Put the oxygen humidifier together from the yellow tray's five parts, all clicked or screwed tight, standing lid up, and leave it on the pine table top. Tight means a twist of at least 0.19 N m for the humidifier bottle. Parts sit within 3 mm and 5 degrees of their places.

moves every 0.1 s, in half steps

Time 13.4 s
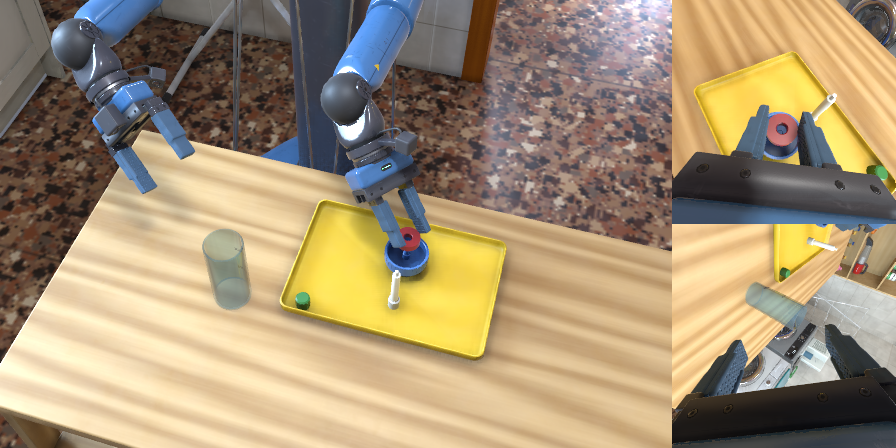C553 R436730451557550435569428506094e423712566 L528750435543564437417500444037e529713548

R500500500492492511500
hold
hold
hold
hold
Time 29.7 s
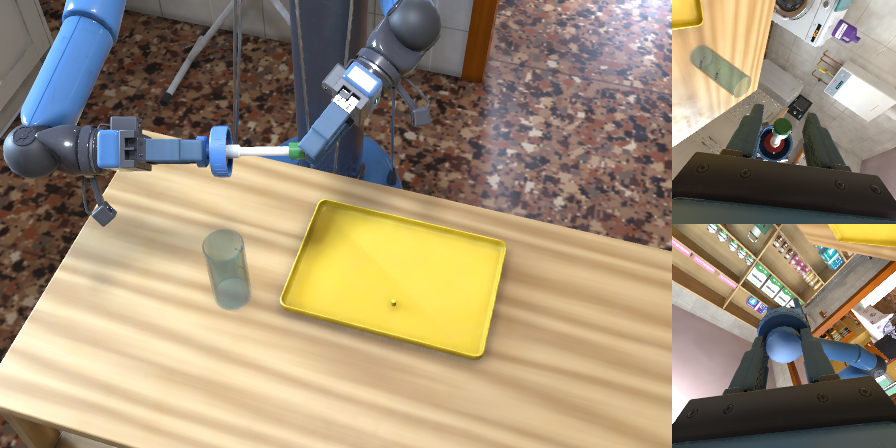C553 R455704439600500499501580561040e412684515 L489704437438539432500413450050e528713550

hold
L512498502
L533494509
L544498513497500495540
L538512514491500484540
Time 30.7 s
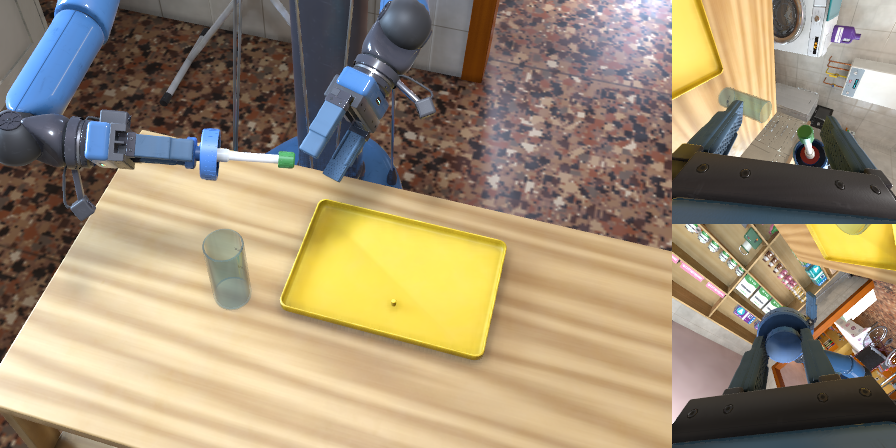C553 R450703437599515499488583554040e411684515 L492713440450544425469411467094e529712559

R471490490486498530500 L472536498482500468500
R472490488486500530500 L471534500482502468500
R470490488486500530500 L471534500484502470500
R470490490486498530500 L472534498484502470500
R470490488485498532500 L474534499482502468500
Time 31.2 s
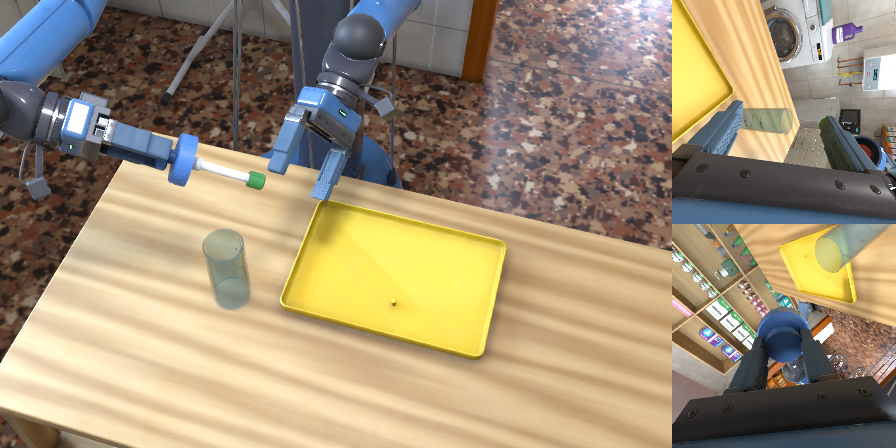C553 R442700434590543496463583542040e409682514 L484723439463545419442420482094e534712560

R468490487485498532500 L474534499482502468500
R468490487486498530500 L471534500482502470500
R468490487486500530500 L471532500482502470500
R468488487486500530500 L471532500482502468500
R468488487486498530500 L472532498482502468500
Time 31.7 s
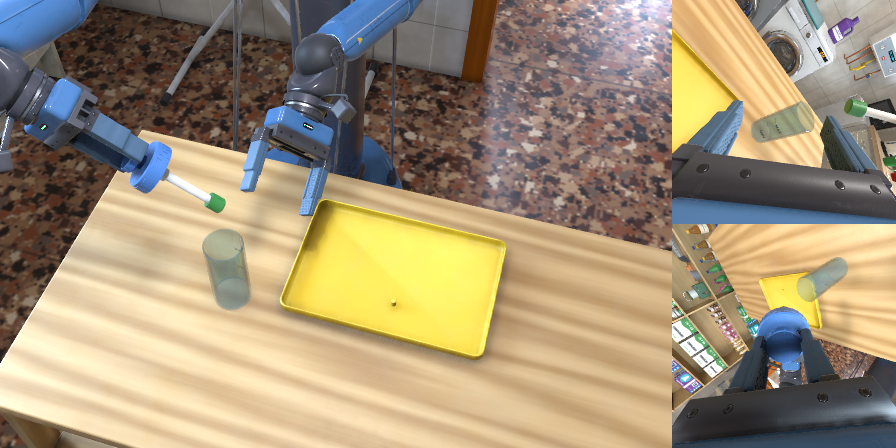C553 R434698431576564490441574532040e409679512 L477732439474540412422438495094e537712557

R468488487485498532500 L472532498484502470500
R468488487486500530500 L472532498484502470500
R471490490486500526500 L470532498482502468500
R477492491490498520500 L471532500482502468500
R485494495493498515500 L471530500482502468500
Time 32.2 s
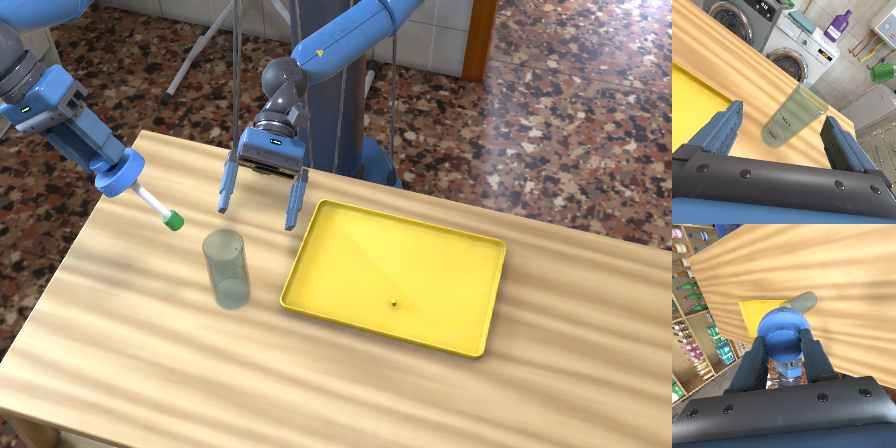C553 R425695427556580481422559521040e409678511 L468742438484531406406467505094e534713550

R491496496496500509500 L469530500482502468500
R496498499 L469530500482502470500
L472530498484502470500
L474528497485502472500
L479522492488500479500
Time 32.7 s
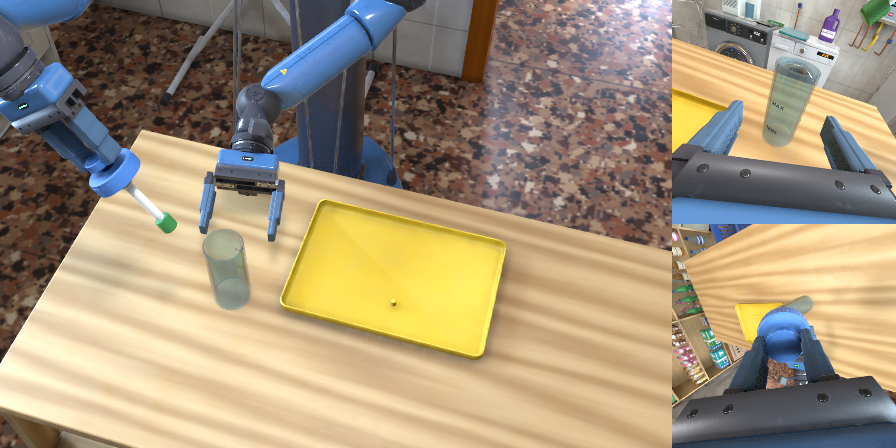C553 R424695427554582480421557521040e410678510 L460750437490519402401496510094e526713542

L488514481494500489500
L492506480497502495500
L498502489
hold
hold
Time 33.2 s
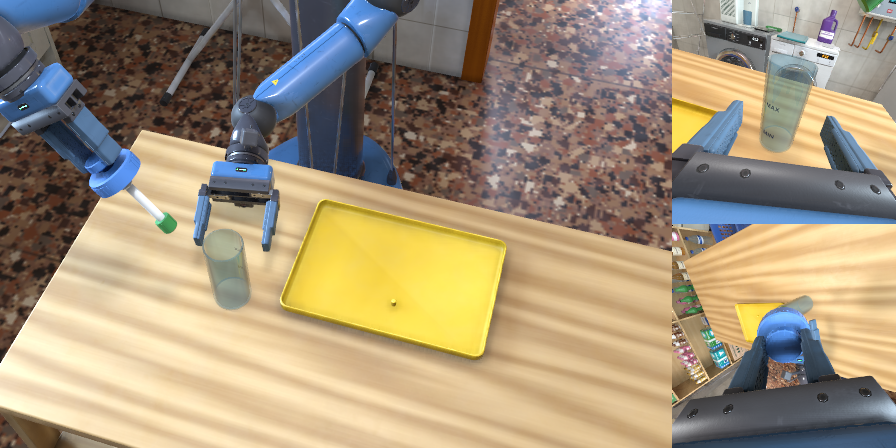C553 R424695427554582480421557521040e410678510 L459752434490517402401500510094e522713539

hold
hold
L498502479
L496506458
L493508443
L493508437
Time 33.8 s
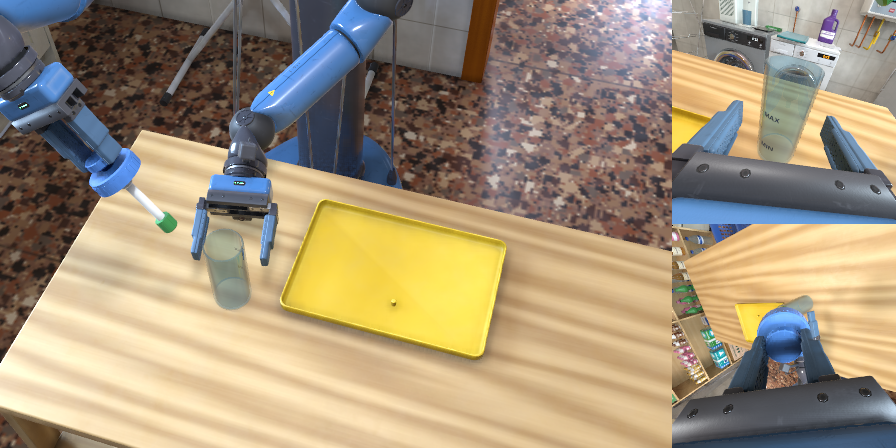C553 R424695427554582480421557521040e410678510 L458753426490517402401500510094e518712534

L495506448
L497504467502500500460
L499502484502500500460
L501500494500500500460
hold
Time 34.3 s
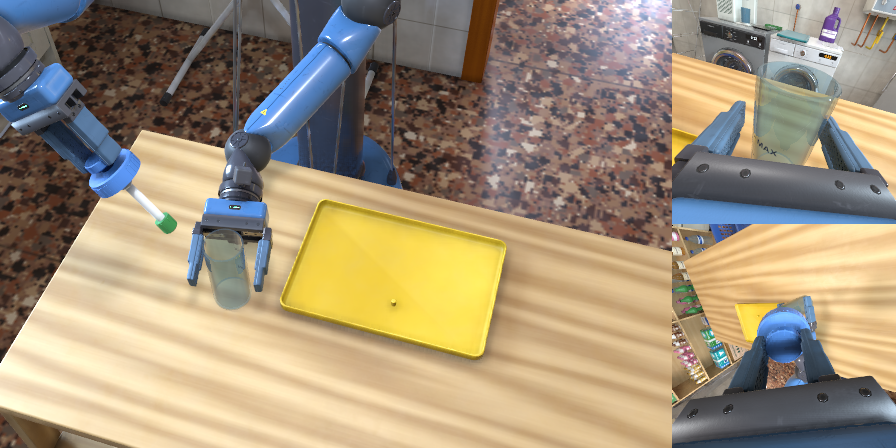C553 R424695427554582480421557521040e410678510 L457754417490517402401500510081e513711528

L500498502500500500460
L500498502500500500460
L500500500500500500490
L500500500500500500490
L500500500500500500490
hold
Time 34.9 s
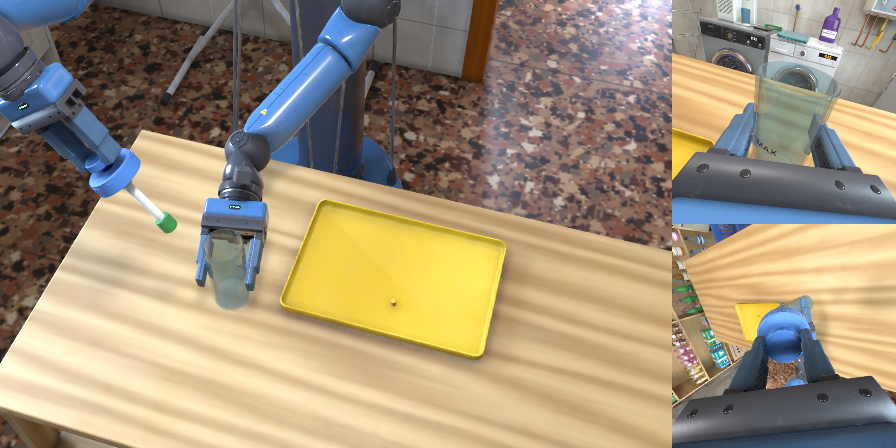C553 R424695427554582480421557521040e410678510 L457754417490517402401500510063e513711528

hold
hold
L502476500498500498500
L505454497497498495500
L518454483493496484500
L529462471487496473500
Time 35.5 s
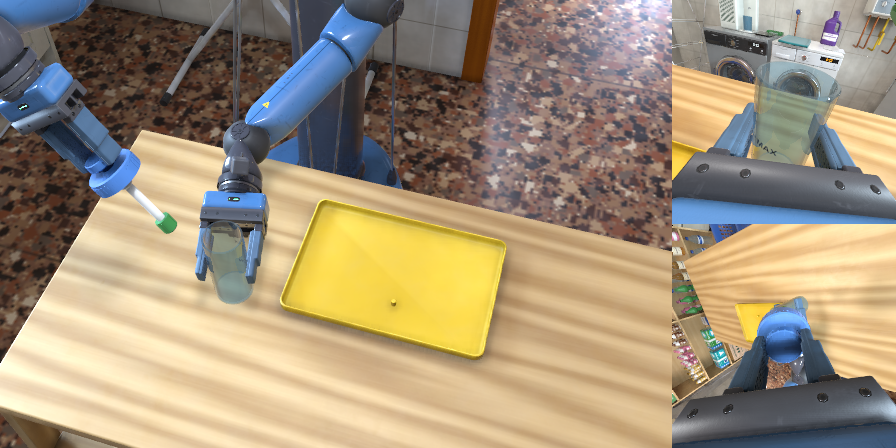C553 R424695427554582480421557521040e410678510 L459747416492515401401506509063e514711529

L531472468484496468500
R504500499 L531480468485494466500
R518500494 L534484466485494466500
R537500487 L533484468487494467500
R562498478 L530482472488496469500
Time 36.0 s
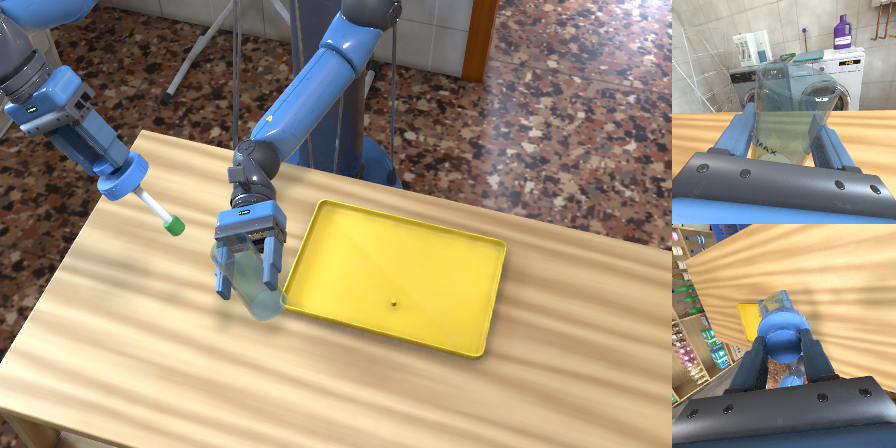C553 R428695425554582480421557521040e412677510 L468741406500502400408539501063e513710524

R580500472 L528484475489496473500
R580518470 L521488480490496480500
R573540472498498500500 L513492488493498486500
R562560478 L507498495
R551570482498498502500
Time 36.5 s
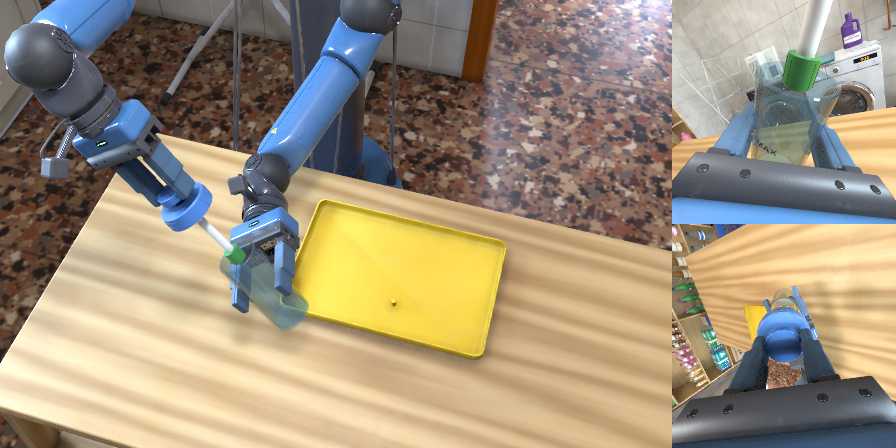C553 R449704418554582480420557520040e422675507 L473739402502495400416554495063e512709521

R542566484 L498498502
R537556487498498500500
R527542489
R518528492498500500500
R509514498
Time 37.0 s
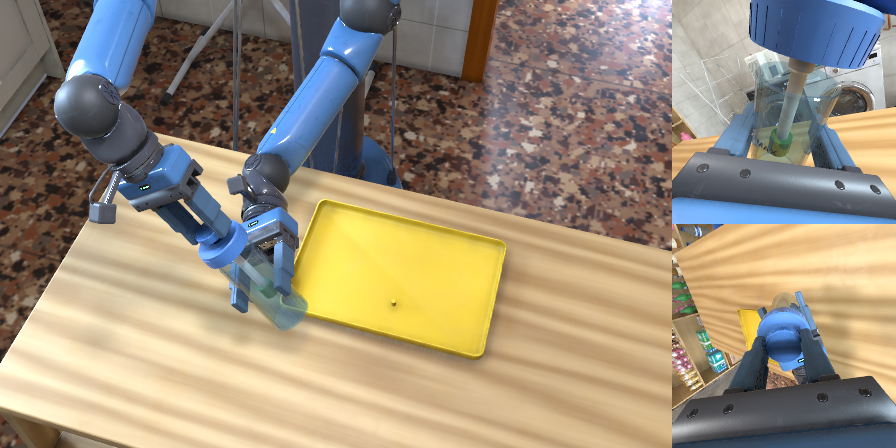C553 R458717414554582480420557518040e426674505 L472739402502495400416553495063e512709521

hold
hold
hold
R500498500
hold
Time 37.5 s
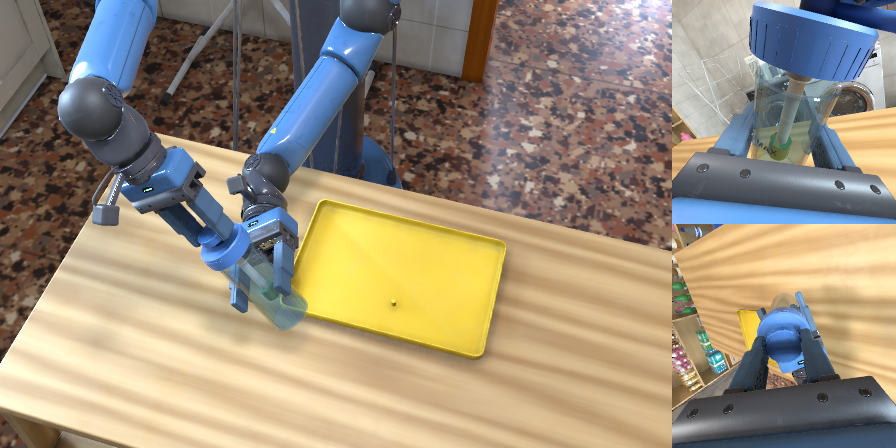C553 R458718414554582480420557518040e427674506 L472739402502495400416553495063e512709521

R504504499498498502500
R509512498498496502500
R509514498
R509510498
R509510498498500500500
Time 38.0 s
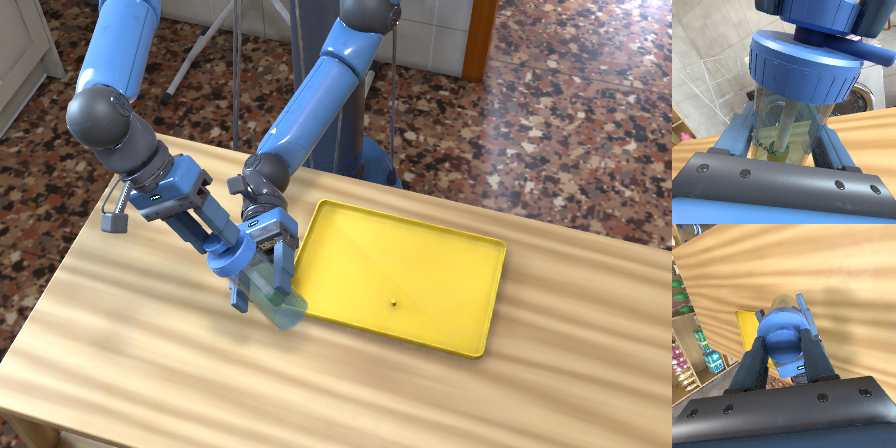C553 R460721413554582480419557516040e427673505 L473739402502495400416553495063e512709521

R509510498
R507510497
R504506499502504498500
R502500498518528494500
R502500500533554487500
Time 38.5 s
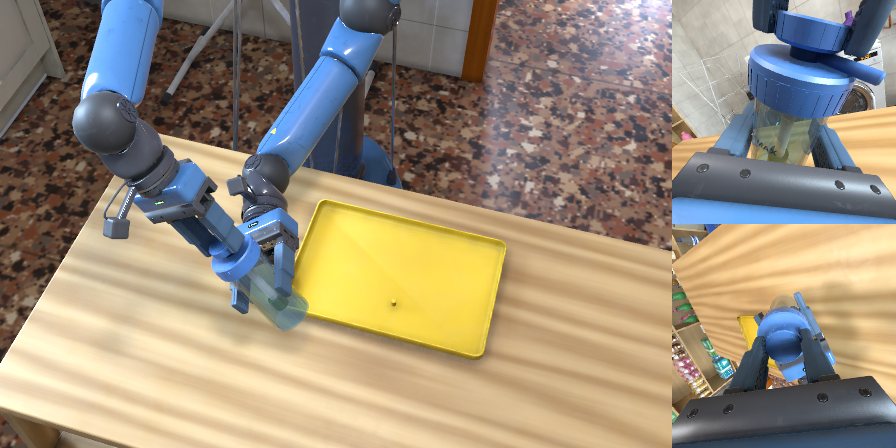C553 R462723413554582480425557533040e428672504 L473739401503495400416554495063e512709521

R500500500545572481500
R500500500554582479500
R500500498556586479500
R502500498556586479500
R502500498556588477500
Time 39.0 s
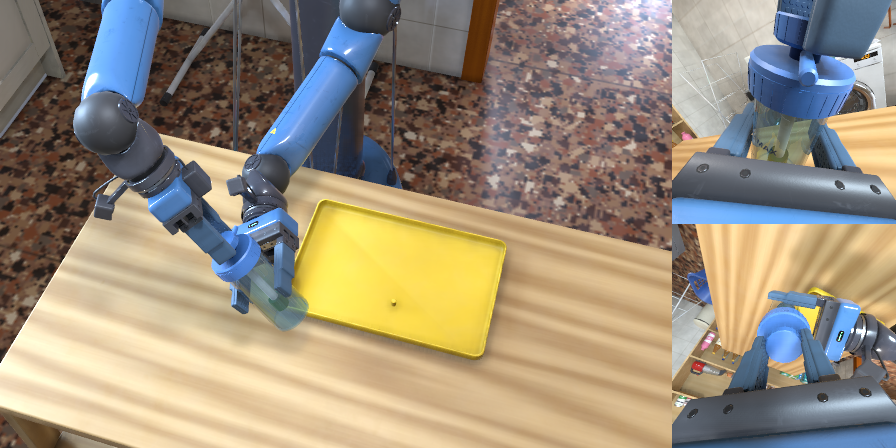C553 R462723413553582481487530594040e428672504 L473739401503495400416554495063e512709521

R502500500554588477500
R500500500554586477500
R500500498556586477500
R500500498556588477500
R502500498554588479500
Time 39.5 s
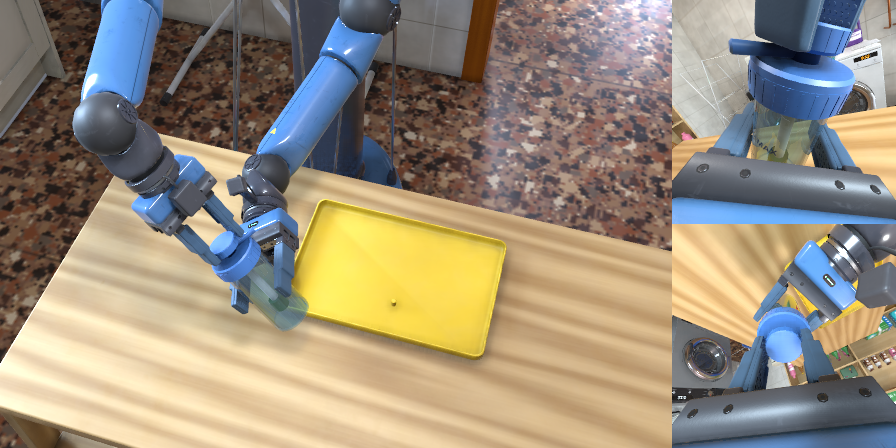C553 R462723413554582480564476573040e428672504 L473739401503495400416554495063e512709521

R502500498554588479500
R500500498556588477500
R500500498556588477500
R500500498554586479500
R500500498554586479500
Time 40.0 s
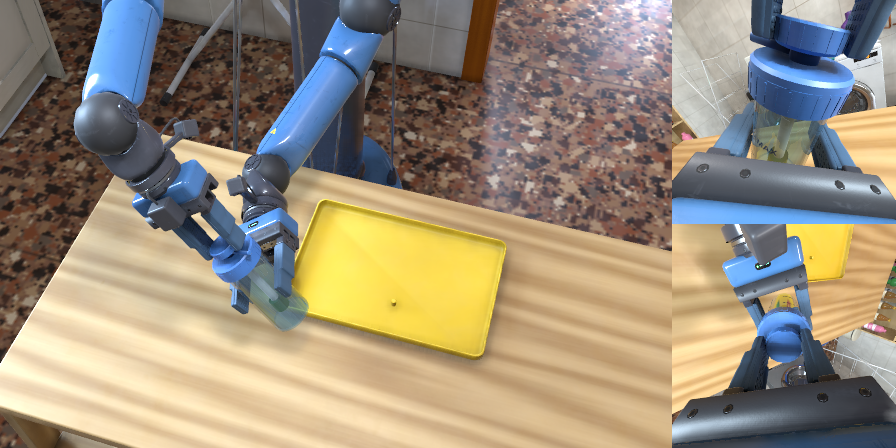C553 R462723413553582480581444484040e428672504 L473739401503495400416554495063e512709521

R500500498556588477500
R500500498556588477500
R500500498554586479500
R502500498554588479500
R502500498554588479500
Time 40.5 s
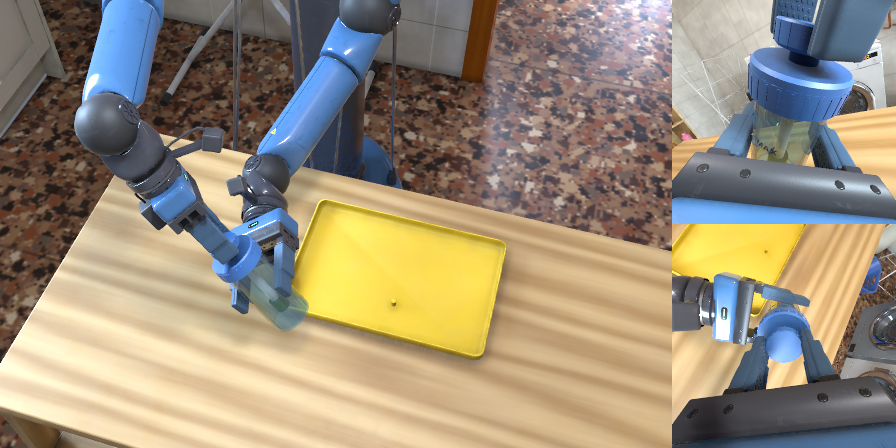C553 R462724413553582481523464409040e428672504 L473739401502495400416554495063e512709521

R500500498554588477500
R500500498554588477500
R500500498554588479500
R500500498554588479500
R500498498554588479500
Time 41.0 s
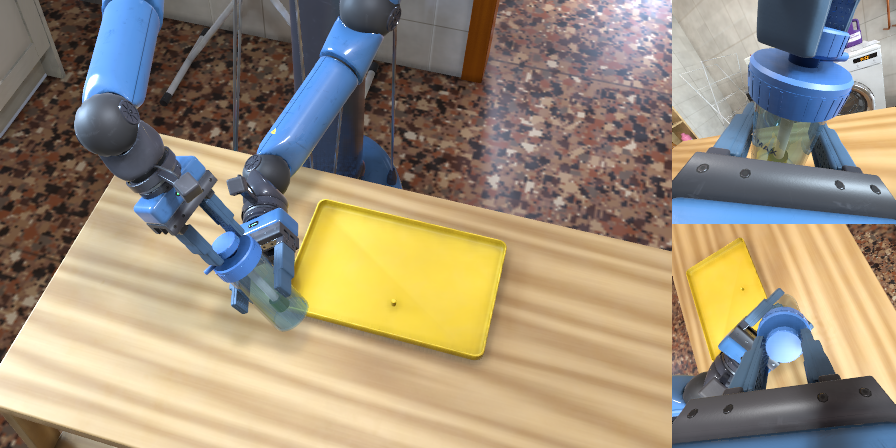C553 R462724413554582481444518419040e428672504 L473739401502495400416554495063e512709521

R498498500554588479500
R498498500549580480500
R498498500540564484500
R498498498522538490500
hold
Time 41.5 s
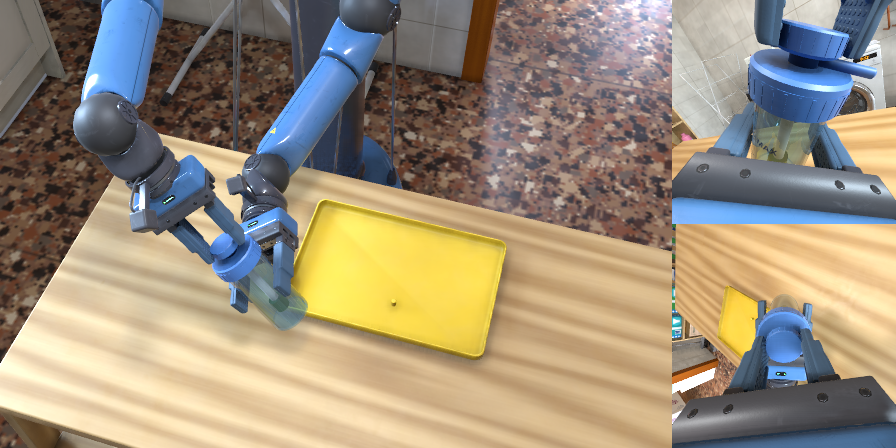C553 R462724413554582480417548472040e428672504 L472739402502495400416554495063e512709521

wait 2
R500498500498500500514
hold
L502500502500500500500
hold
L500498500
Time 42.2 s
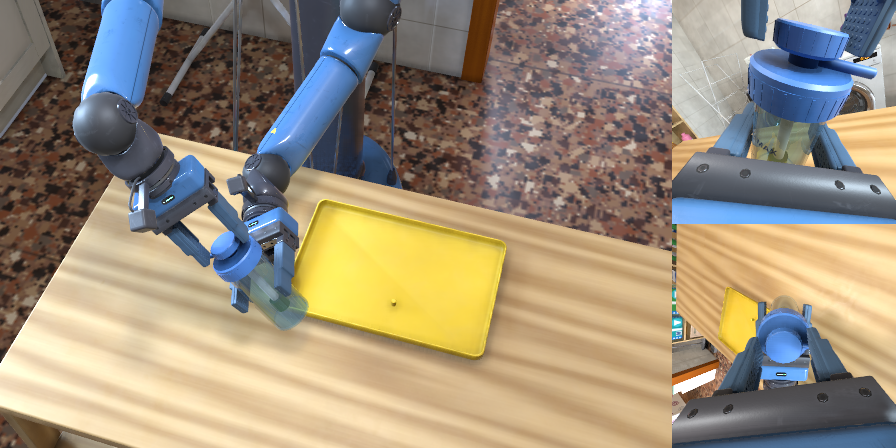C553 R462723413554582480417548472054e428672504 L473739402502495400416554495063e512709521

hold
R500500500491486504500
R500502502473458511500
R500500502457436518500
R500500502449422520500
